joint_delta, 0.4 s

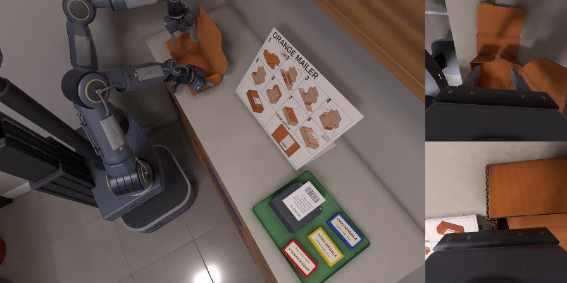R joints -73 48 -49 102 -27 22 63, 532 9 34, 68 -8 -73, 11 99 -1, 8. L joints -4 29 8 70 -23 85 -83, 531 221 108, 0 0 -100, 99 -11 0, 67. Torso joints 374. Base. Camera 240 -570 865, 17 37 -91, 84 -53 -6

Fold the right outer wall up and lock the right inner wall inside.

R498498498504499497501492 L500499500502500499501500 B500500500
